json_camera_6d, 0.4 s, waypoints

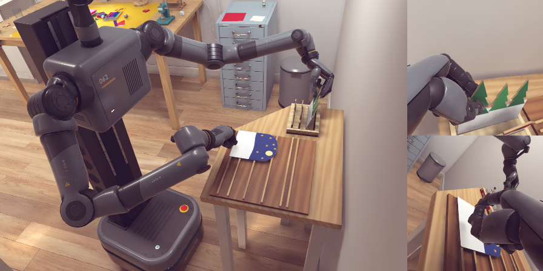R 80 44 1079, 39 59 71, 56 -76 32, 0, tips 35 77 94, 30 110 120, 6 40 65, -13 37 59. L 424 -153 1184, -27 96 -2, -94 -26 20, 0, tips 17 -39 123, 24 -53 124, 6 -52 124, -14 -43 56. Base. Camera 805, -11 -75 -65
{"right": {"position": [0.080, 0.044, 1.079], "rotation": [-0.730, -0.277, 0.625, 0.565, -0.759, 0.323], "gripper": 0.000, "thumb": [0.035, 0.077, 0.094], "index": [0.030, 0.110, 0.120], "middle": [0.006, 0.040, 0.065], "ring": [-0.013, 0.037, 0.059]}, "left": {"position": [0.424, -0.153, 1.184], "rotation": [-0.189, -0.078, -0.979, -0.943, -0.263, 0.203], "gripper": 0.000, "thumb": [0.017, -0.039, 0.123], "index": [0.024, -0.053, 0.124], "middle": [0.006, -0.052, 0.124], "ring": [-0.014, -0.043, 0.056]}, "base": [0.000, 0.000, 0.000]}

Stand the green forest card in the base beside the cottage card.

{"right": {"position": [0.080, 0.044, 1.079], "rotation": [-0.730, -0.277, 0.625, 0.565, -0.760, 0.323], "gripper": 0.000, "thumb": [0.036, 0.077, 0.094], "index": [0.029, 0.110, 0.120], "middle": [0.006, 0.041, 0.065], "ring": [-0.013, 0.037, 0.059]}, "left": {"position": [0.418, -0.153, 1.187], "rotation": [-0.200, -0.089, -0.976, -0.947, -0.240, 0.215], "gripper": 0.000, "thumb": [0.020, -0.061, 0.113], "index": [0.023, -0.040, 0.118], "middle": [0.006, -0.042, 0.118], "ring": [-0.013, -0.042, 0.056]}, "base": [0.000, 0.000, 0.000]}
